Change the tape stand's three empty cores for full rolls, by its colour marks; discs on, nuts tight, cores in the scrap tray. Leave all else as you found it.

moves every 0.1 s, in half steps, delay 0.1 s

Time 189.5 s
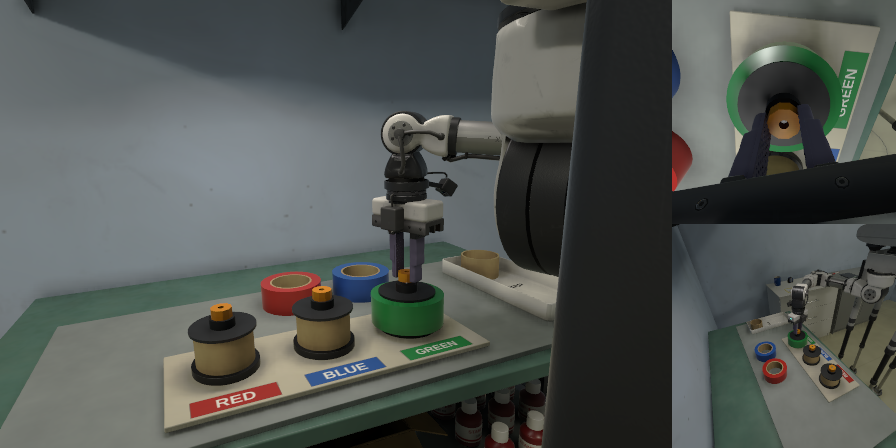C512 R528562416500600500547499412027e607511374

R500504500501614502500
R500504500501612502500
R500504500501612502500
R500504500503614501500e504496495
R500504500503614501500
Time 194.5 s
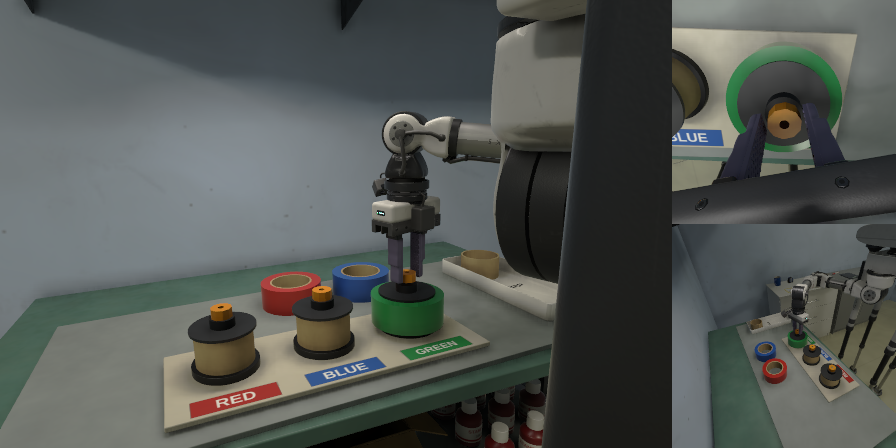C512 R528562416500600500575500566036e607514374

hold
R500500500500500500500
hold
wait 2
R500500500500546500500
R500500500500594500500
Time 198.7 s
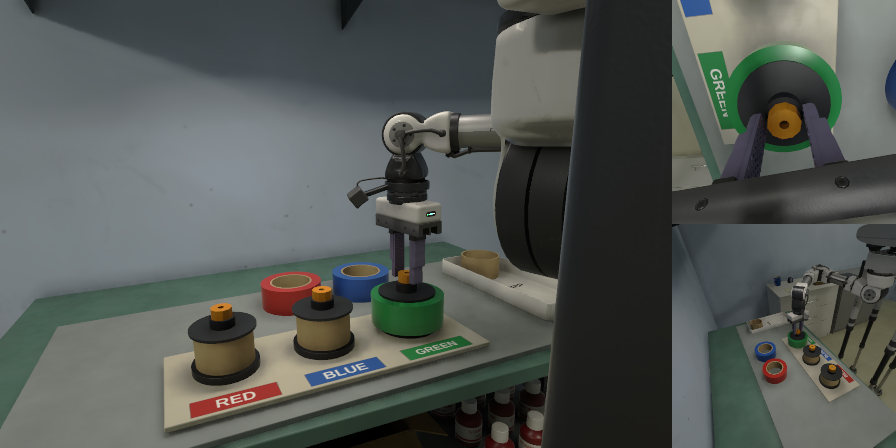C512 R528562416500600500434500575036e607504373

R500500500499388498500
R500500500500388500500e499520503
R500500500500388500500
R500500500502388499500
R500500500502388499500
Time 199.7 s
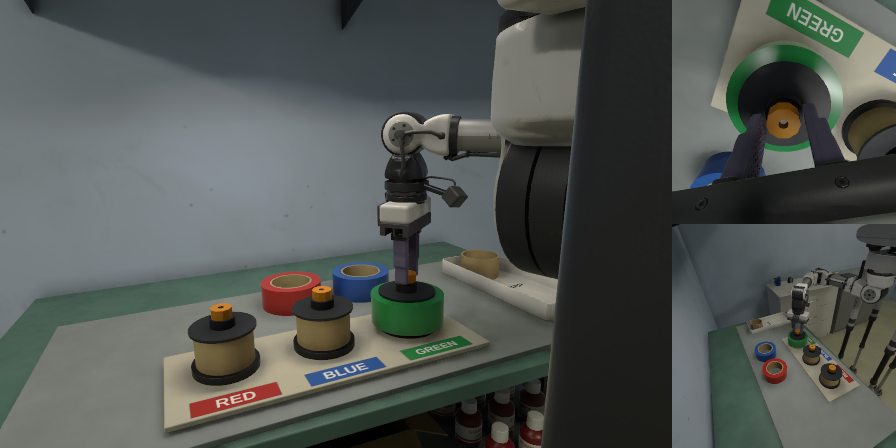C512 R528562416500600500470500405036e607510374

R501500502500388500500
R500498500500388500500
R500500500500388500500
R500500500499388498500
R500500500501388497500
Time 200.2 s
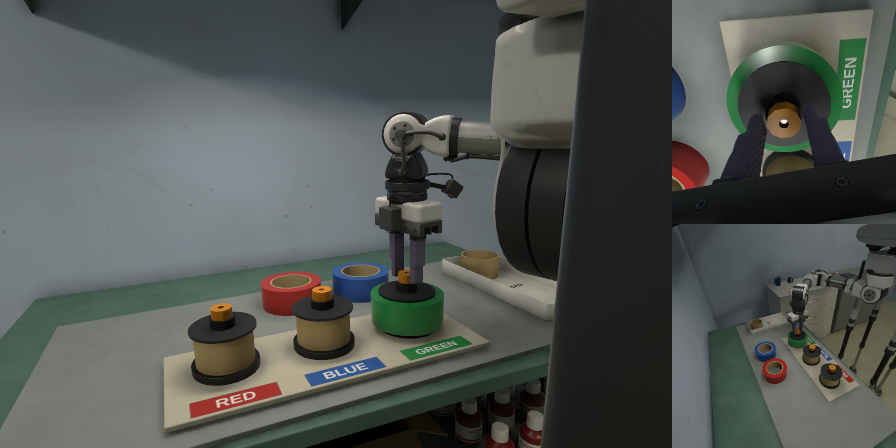C512 R528562416500600500568500427036e607512374

R500500500500388500500e502510499
R500500500500388500500
R500500500500388500500
R500500500499388498500
R500500500499388498500
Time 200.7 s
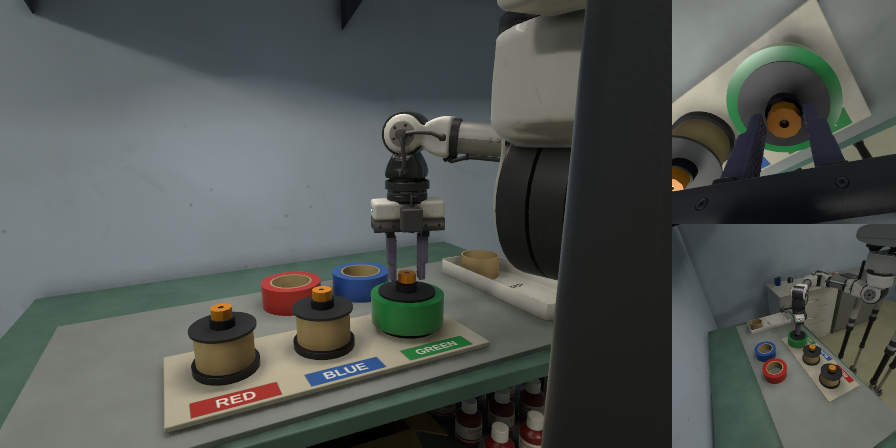C512 R528562416500600500597500523036e607513374

R500500500500396500464e498510501
R500500500500434500500
hold
hold
R500500500500500500500
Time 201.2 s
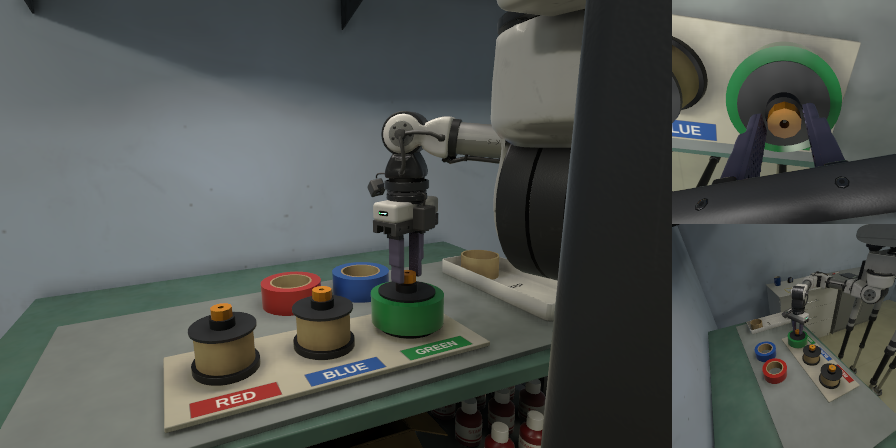C512 R528562416500600500574500567036e607515374

hold
hold
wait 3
R500500500500546500500
R500500500500594500500
R500500500501612502500
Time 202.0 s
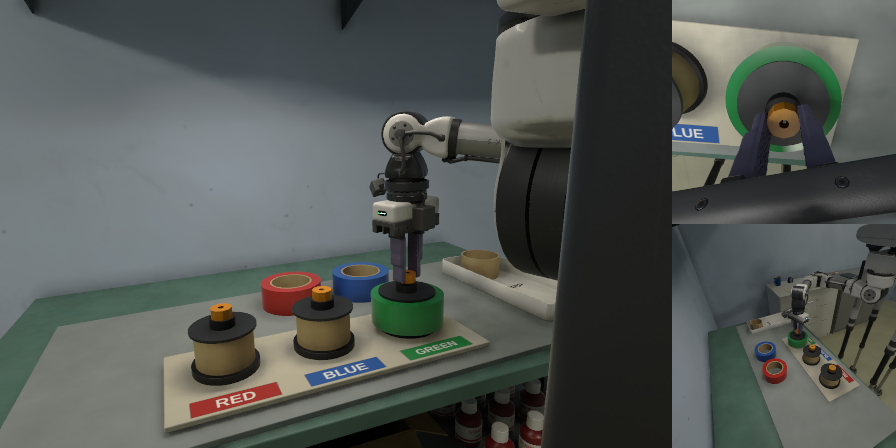C512 R528562416500600500588500548027e607514374

R500500500501612502500e502498499
R500500500500612500500
R500500500501612502500
R500500500501612502500
R500500500501612502500e498500501
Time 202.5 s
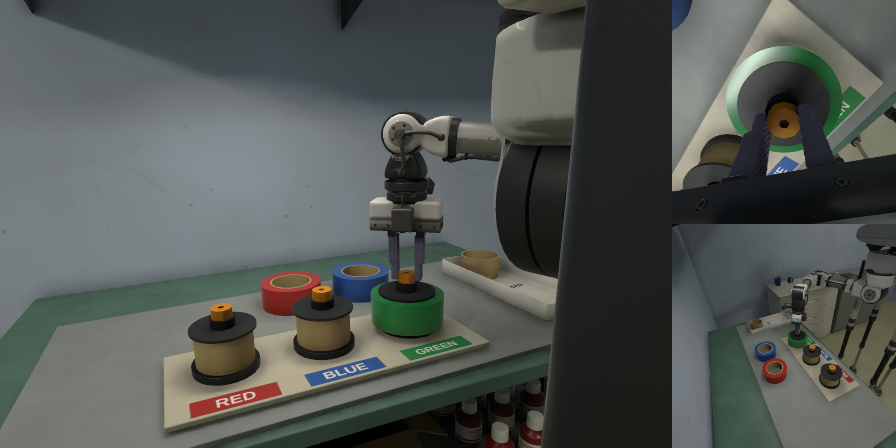C512 R528562416500600500585500447027e607512374

R500500500501614502500
R500500500501614502500
R500500500501612502500
R500500500501612502500
R500500500503612501500
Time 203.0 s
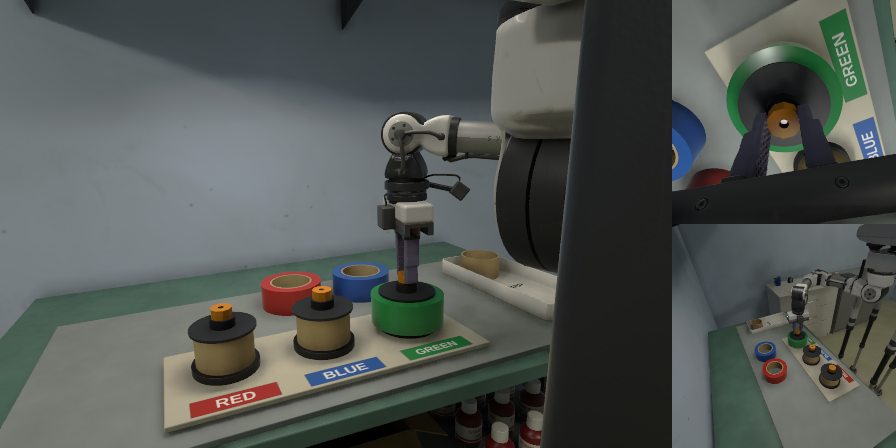C512 R528562416500600499496499400027e607511374

R500500500503612501500
R500500500503612501500
R500500500503612501500
R500500500503612501500
R500500500502612499500e498496501
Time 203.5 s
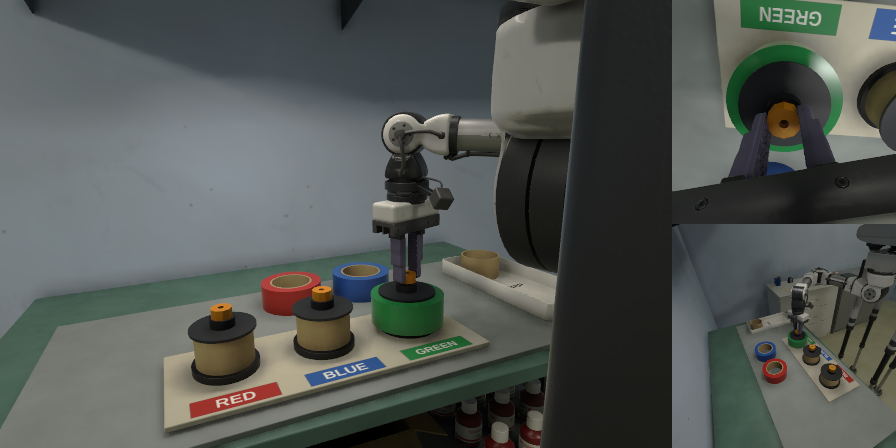C512 R528562416500600499411500454027e607508373

R500500500500614500500
R500500500502614499500
R500500500502612499500
R500500500501612502500
R500500500501612502500
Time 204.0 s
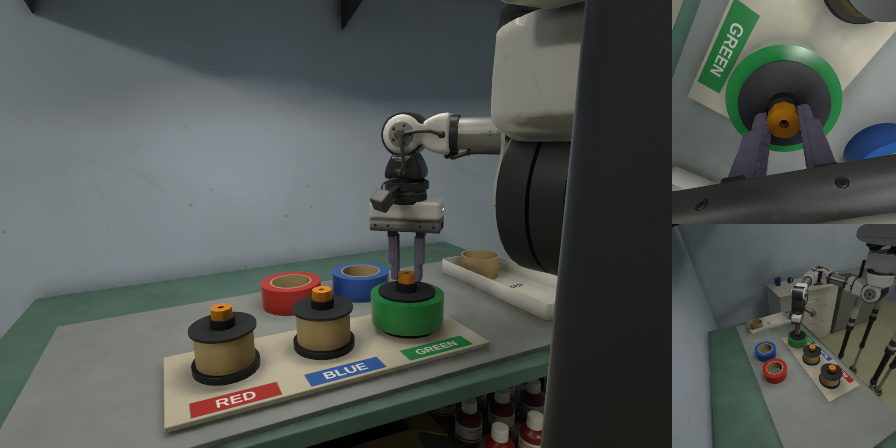C512 R528563416500600499417500555027e607505373

R500500500501612502500
R500500500501612502500
R500500500501606502510e499494498
R500500500503566501509
R500500500502524499500
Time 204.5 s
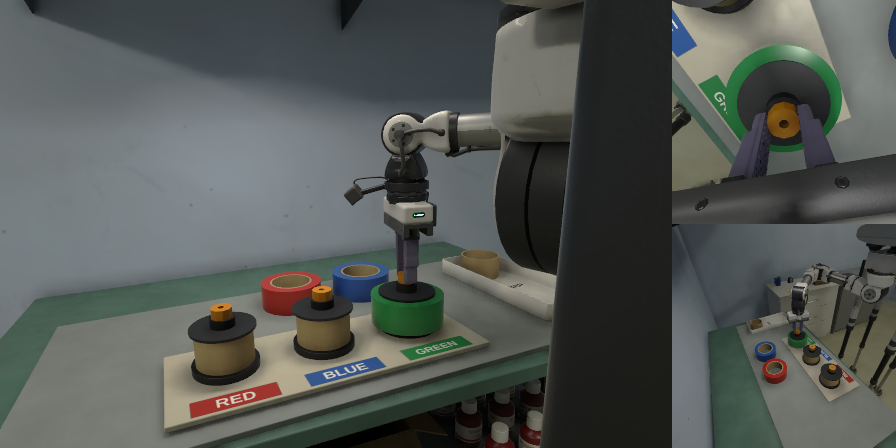C512 R528563416500600499501501600027e607502373

hold
R500500500501492502500
R500500500501452502500
R500500500500410500500
R498500501499390498500
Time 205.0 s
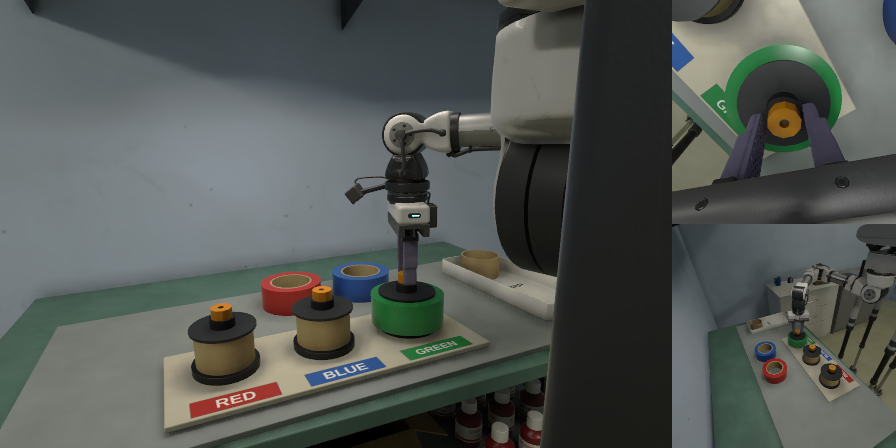C512 R528563416500600500481500598036e607503373

R498500501499388498500
R500500500500388500500e499520503
R502500499500388500500
R500500500500388500500
R500500500502388499500
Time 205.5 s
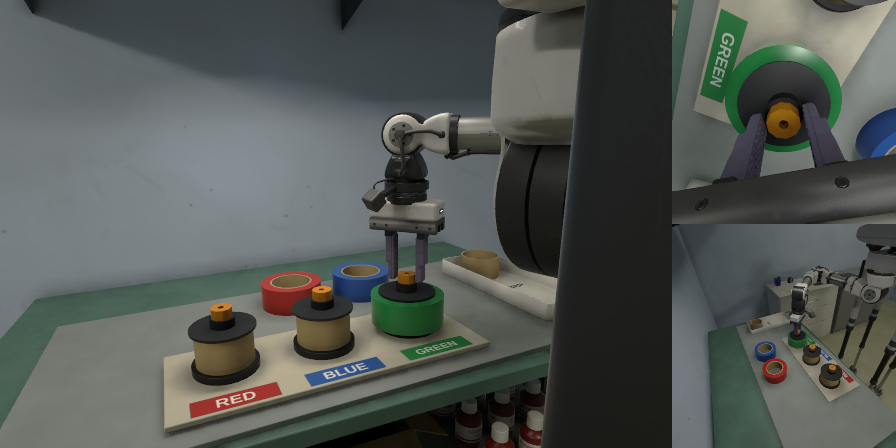C512 R528563416500600500405500532036e607507373

R500500500502388499500
R500500500500388500500
R500500500499388498500e499518503
R500500500499388498500
R500500500500388500500
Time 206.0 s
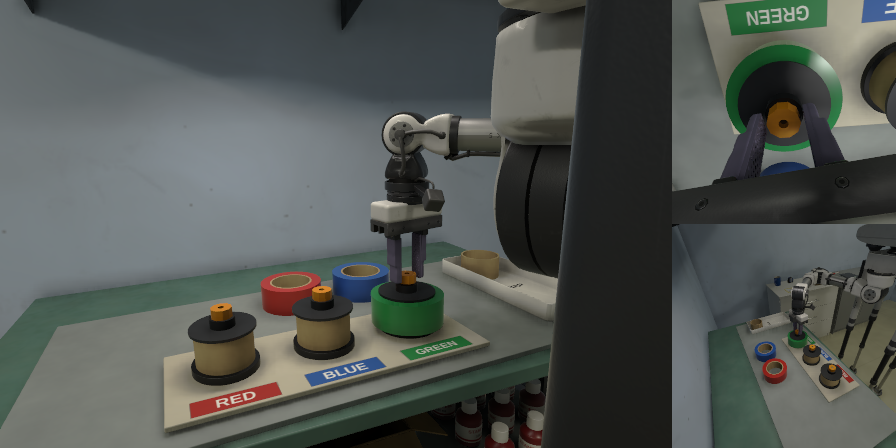C512 R528563416500600500425500433036e607510374

R500500500500388500500
R500500500500388500500
R500500500500386500500
R500500500500386500500
R500500500501388497500
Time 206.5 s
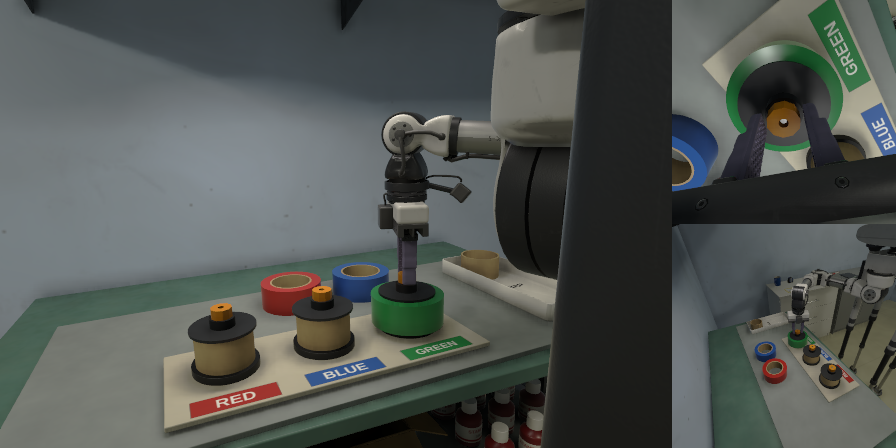C512 R528563416500600500522500402036e607511374

R500500500501388497500
R500500500500388500500e500512500
R500500500500388500500
R501500502499388498500
R500500500499388498500
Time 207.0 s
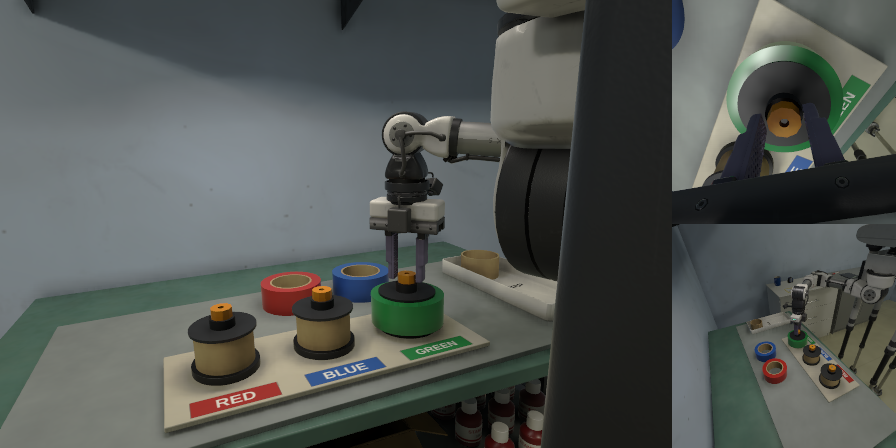C512 R528562416500600500596500471036e607513374

R500502500500388500500
R500500500500388500500
R500500500499396498464
R500500500499434498500
R500500500500476500500e500510500
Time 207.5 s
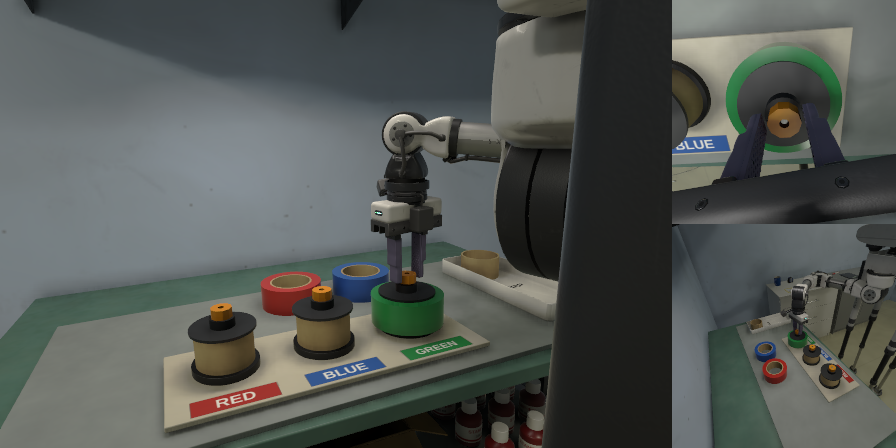C512 R528563416500600500577500564036e607514374

hold
R500500500
hold
hold
R500500500500548500500
R500500500501594502500
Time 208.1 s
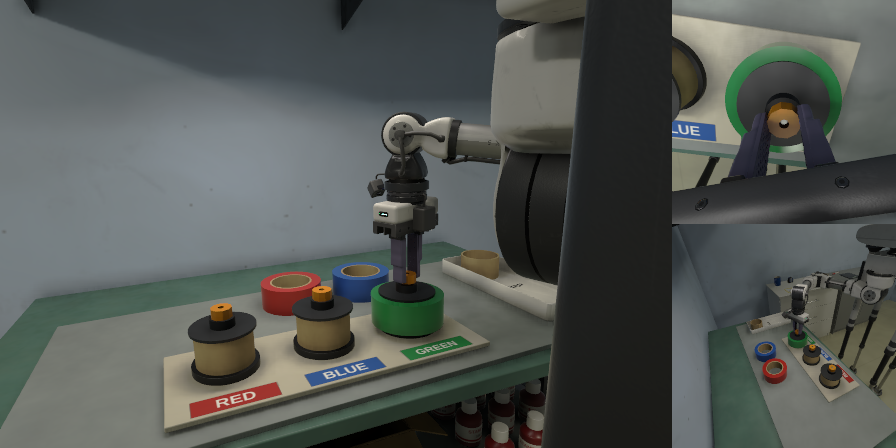C512 R528563416500600500577500564027e607514374

R500500500501610502500
R500500500501612502500
R500500500501614502500e502500499
R500500500501612502500
R500500500501612502500
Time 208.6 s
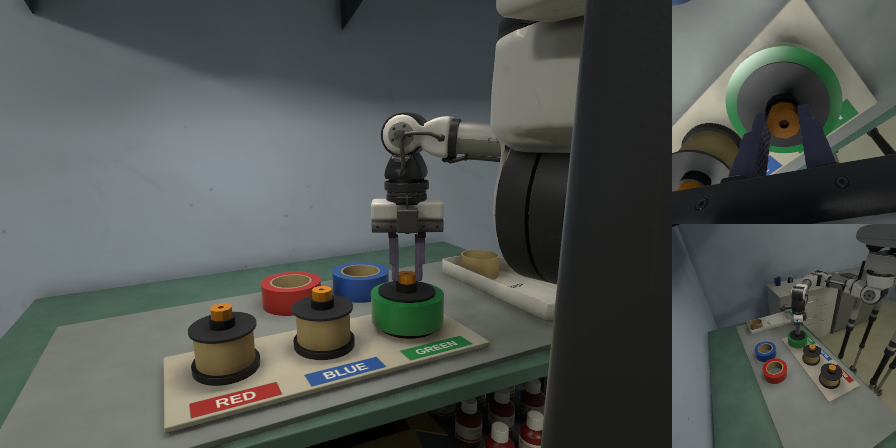C512 R528563416500600500594499466027e607513374

R500500500501612502500
R500500500501612502500
R500500500503612501500e502500499
R500500500503614501500
R500500500503614501500
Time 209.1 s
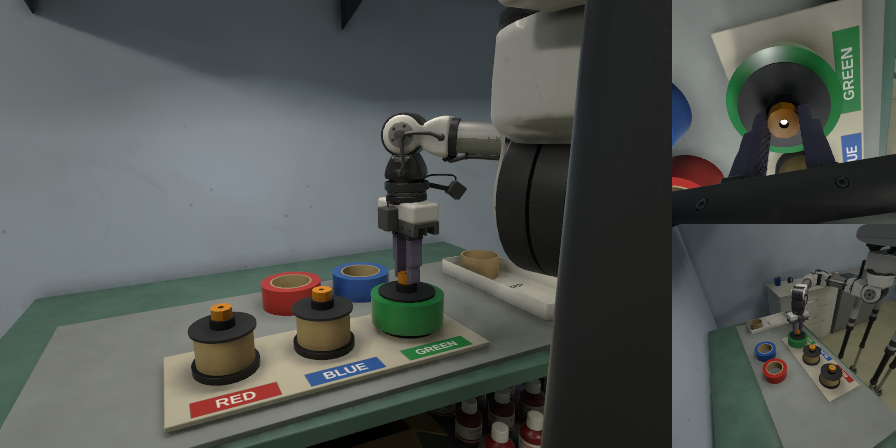C512 R528563416500600499517499401027e607512374

R500500500503612501500
R500500500503612501500
R500500500503612501500
R500500500502612499500
R500500500500612500500
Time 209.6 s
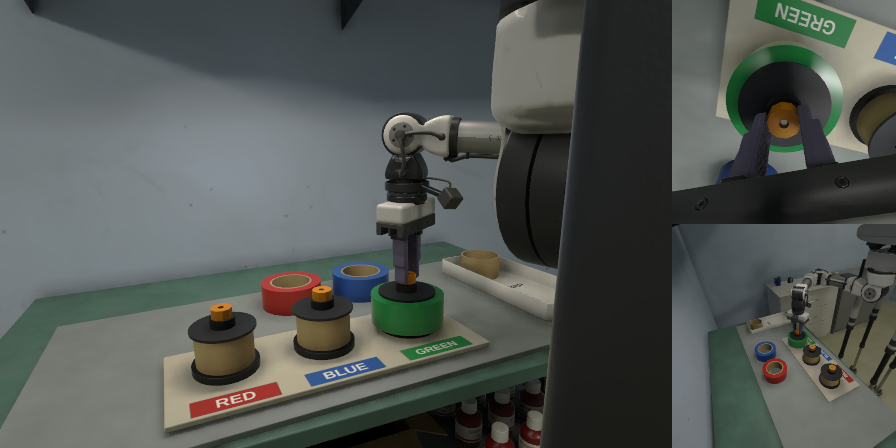C512 R528563416500600500422500437027e607509374

R500500500500612500500
R500500500500612500500
R500500500500614500500
R500500500501614502500
R500500500501612502500
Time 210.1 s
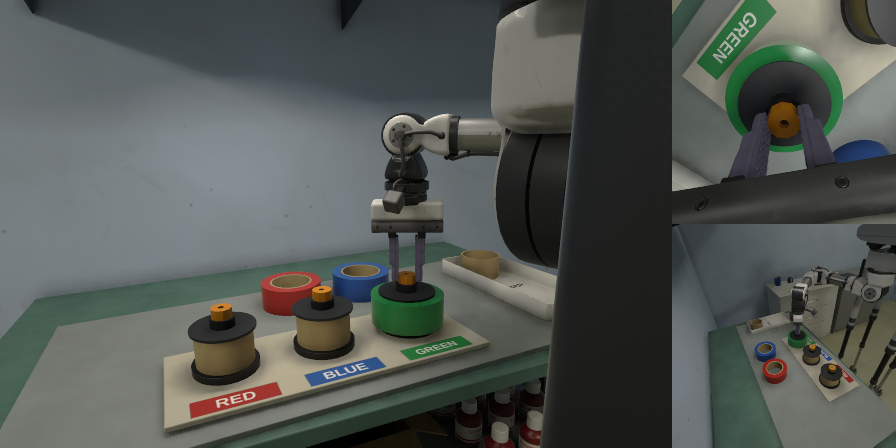C512 R528563416500600499407500537027e607506373

R500500500501612502500
R500500500501612502500
R500500500501612502500
R500500500501604502510e500492496
R500500500500566500509
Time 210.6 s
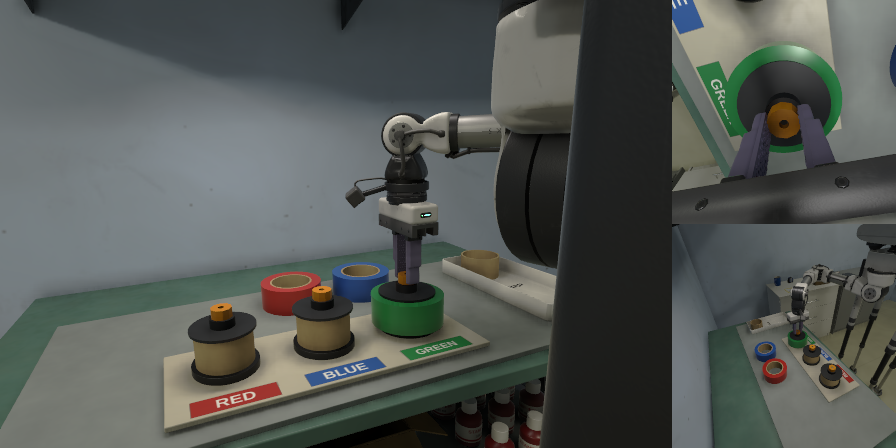C512 R528563416500600499485501599027e607503373

R500500500502524499500
hold
hold
hold
R500500500500492500500
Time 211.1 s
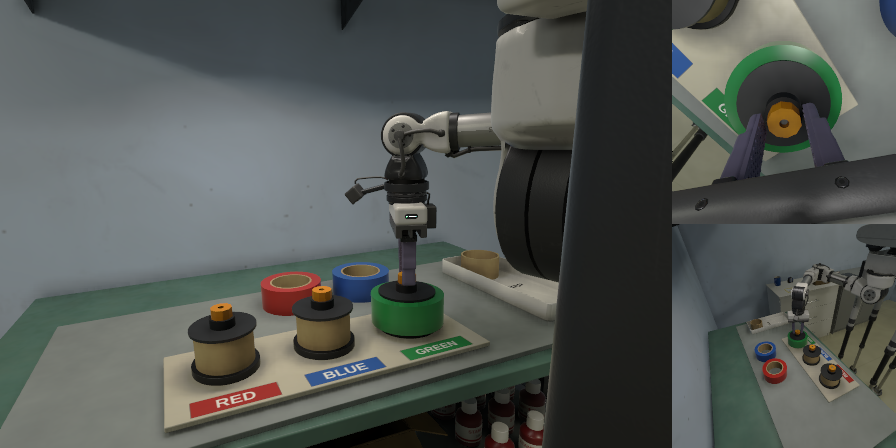C512 R528563416500600500505500600036e607502373

R500500500500452500500
R500500500500408500500
R500500500500388500500e501520502
R500500500500384500500
R500500500499384498500
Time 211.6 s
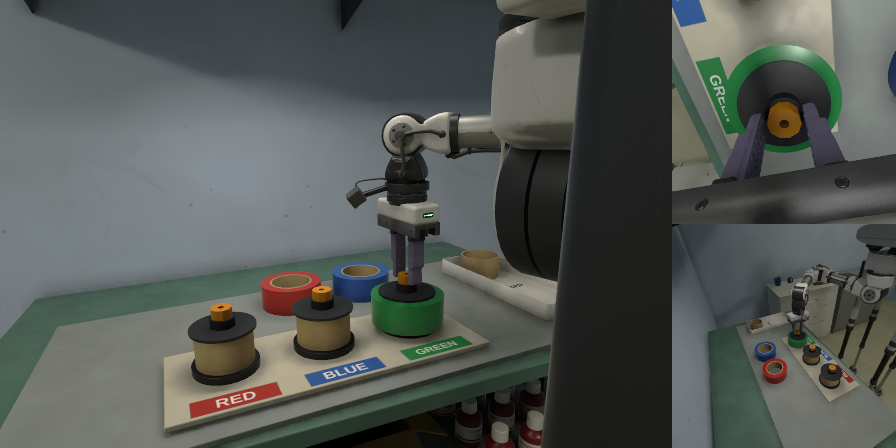C512 R528563416500600500441500581036e607506373

R500500500499384498500
R500500500500384500500
R500500500500384500500
R500500500500384500500e499518503
R500500500500384500500
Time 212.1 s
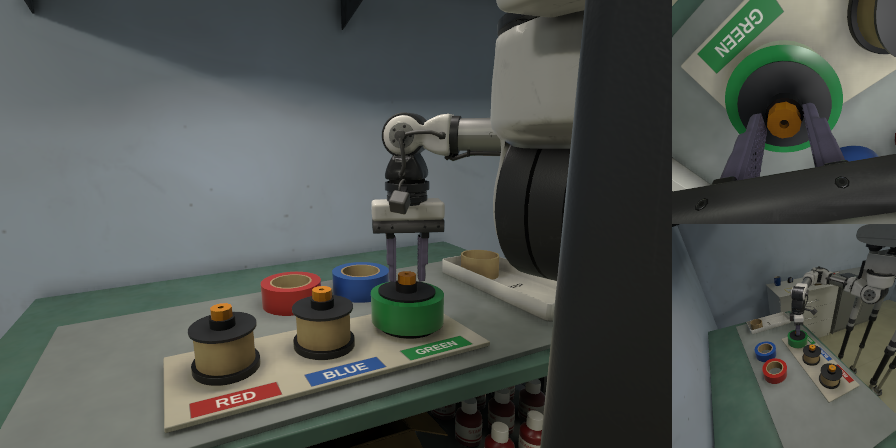C512 R528563416500600500401500485036e607509373

R500502500502384499500
R500502500502384499500
R500500500499384498500
R500500500499384498500e498512501
R500500500500384500500
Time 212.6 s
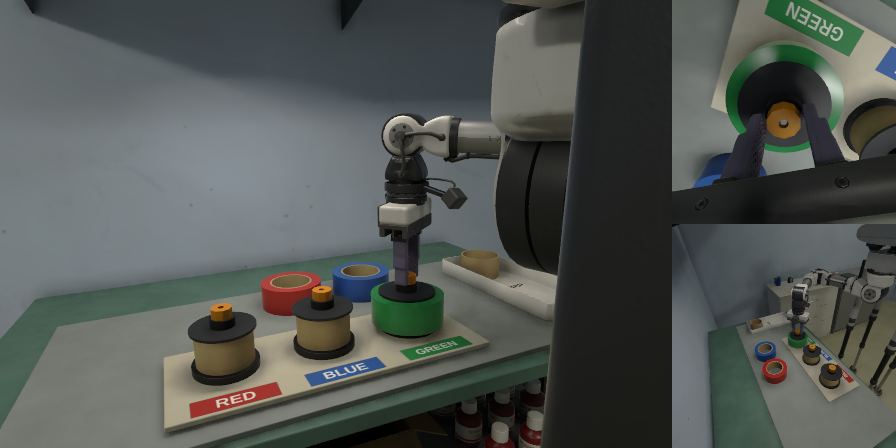C512 R528563416500600500468500405036e607511374

R500498500500386500500
R501498502500386500500
R500502500499392498464
R500502500499432498500
R500500500500476500500
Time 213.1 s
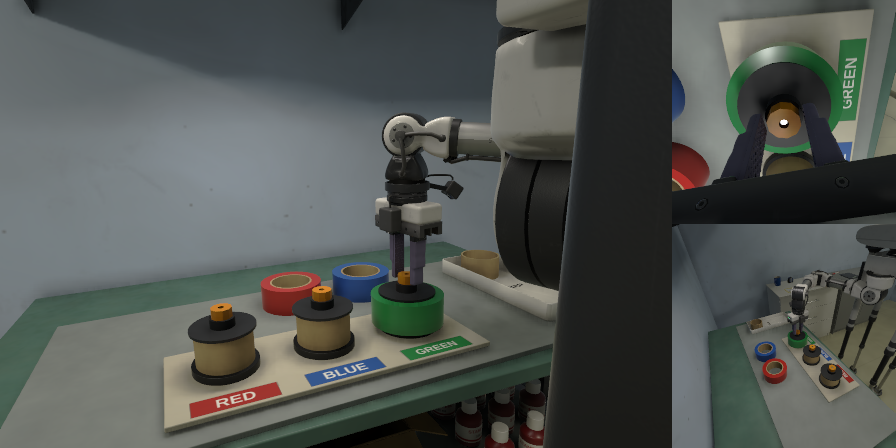C512 R528563416500600500564500423036e607512374

hold
hold
hold
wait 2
R500500500500544500500
R500500500500586500500
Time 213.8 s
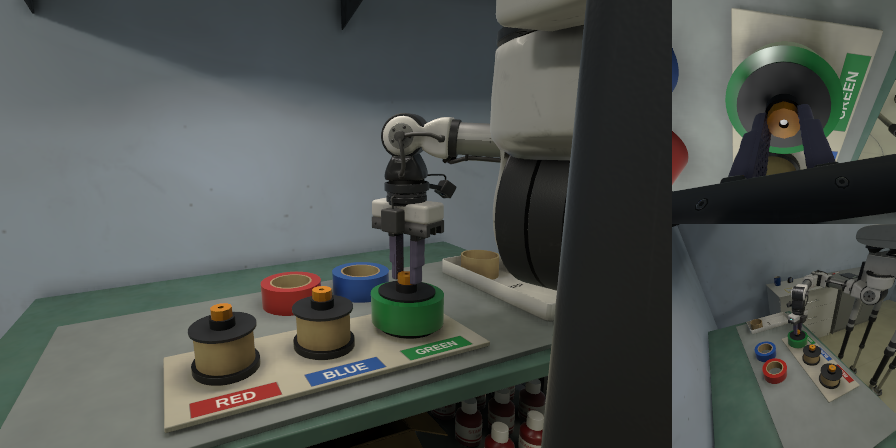C512 R528563416500600500557500418027e607512374

R500500500501602502500
R500500500501604502500
R500500500501606502500
R500500500501606502500e503496496
R500500500501604502500
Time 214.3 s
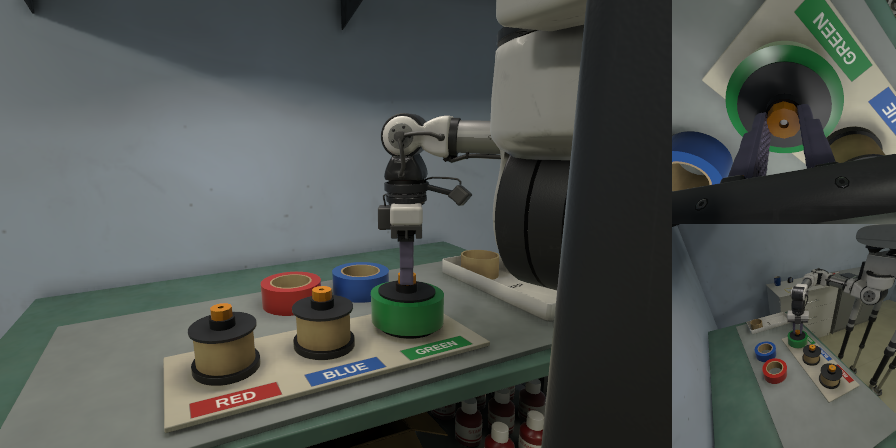C512 R528563416500600500464500407027e607509374

R500500500501604502500
R500500500501604502500
R500500500501604502500e501490497
R500500500501604502500
R500500500501606502500
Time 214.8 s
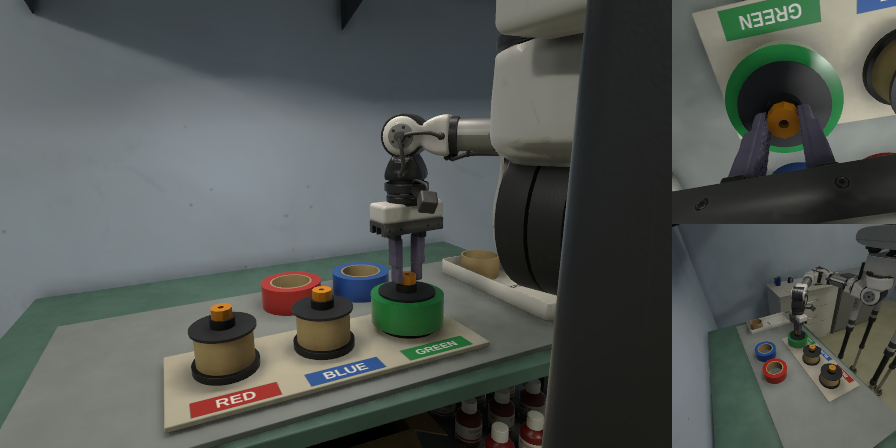C512 R528563416500600499402500478027e607506373

R500500500501606502500e501490497
R500500500501600502500
R500500500501576502500
R500500500501550502500
R500500500503540501500
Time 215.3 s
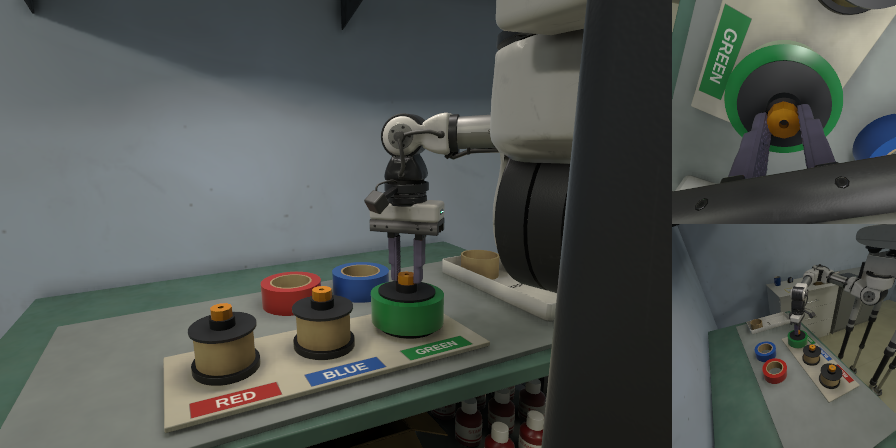C512 R528563416500600499415501553027e607503373

R500500500503538501500e502504499
R500500500501536502500
R500500500501536502500
R500500500503536501500
R500500500503538501500
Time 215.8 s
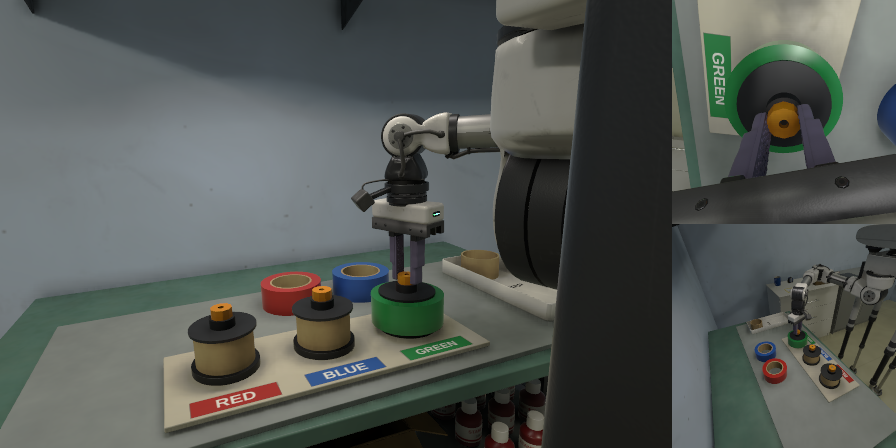C512 R528563416500600499438501579027e607503373

R500500500501538502500
R500500500501536502500
R500500500500488500500
hold
hold
